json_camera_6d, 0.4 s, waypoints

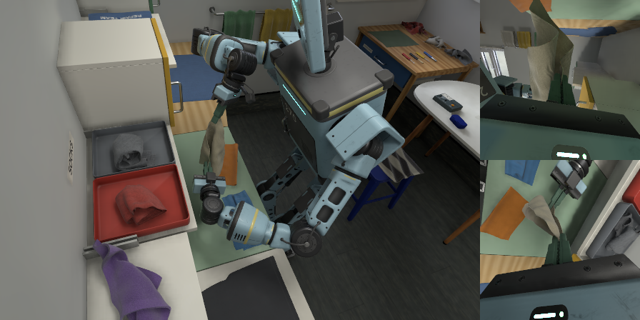R -82 -139 978, -43 77 47, -40 30 -87, 2. L -123 21 1078, -15 -69 71, -96 -8 -28, 2. Base. Camera 1012, 10 -65 -75
{"right": {"position": [-0.082, -0.139, 0.978], "rotation": [0.811, 0.557, -0.180, -0.400, 0.303, -0.865], "gripper": 0.002}, "left": {"position": [-0.123, 0.021, 1.078], "rotation": [-0.248, 0.724, 0.644, -0.958, -0.084, -0.276], "gripper": 0.002}, "base": [0.000, 0.000, 0.000]}

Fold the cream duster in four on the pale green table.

{"right": {"position": [-0.082, -0.138, 0.978], "rotation": [0.909, 0.417, 0.017, -0.162, 0.390, -0.907], "gripper": 0.000}, "left": {"position": [-0.108, 0.030, 1.060], "rotation": [-0.205, 0.774, 0.599, -0.962, -0.047, -0.269], "gripper": 0.000}, "base": [0.000, 0.000, 0.000]}
